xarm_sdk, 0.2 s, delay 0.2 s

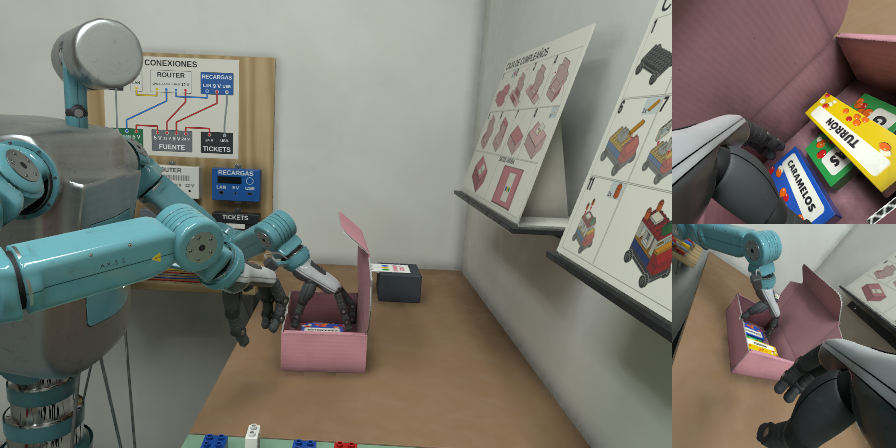R 456 -238 138, 9 19 -98, 61 76 20, 36, tips 15 21 125, 21 72 126, 4 72 126. L 559 66 32, 0 0 -100, -100 0 0, 96, tips 15 10 124, 22 -104 125, 4 -104 125. Base. Camera 547 -996 450, 3 98 -19, 100 -2 4
right.set_servo_cartesian([455.8, -237.6, 138.5, 168.2, -2.4, 141.9])
right.set_gripper_position(317)
right.move_thumb(15.3, 21.3, 124.6)
right.move_index(20.8, 72.3, 125.9)
right.move_middle(4.4, 72.0, 125.8)
left.set_servo_cartesian([558.8, 66.0, 32.0, -179.9, 0.0, -89.9])
left.set_gripper_position(850)
left.move_thumb(15.3, 9.6, 123.7)
left.move_index(21.6, -104.2, 124.7)
left.move_middle(3.7, -103.8, 125.3)
base.move(0.0, 0.0, 0.0)

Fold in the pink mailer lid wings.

right.set_servo_cartesian([512.8, -223.3, 144.1, 161.3, -20.6, 121.4])
right.set_gripper_position(304)
right.move_thumb(15.3, 22.3, 124.6)
right.move_index(20.8, 71.3, 125.9)
left.set_servo_cartesian([557.8, 77.6, 105.1, -179.0, -3.9, -88.0])
left.set_gripper_position(828)
left.move_thumb(15.3, 7.6, 124.7)
left.move_index(21.4, -100.8, 125.8)
left.move_middle(3.7, -100.8, 125.2)
base.move(0.2, -0.1, 0.0)
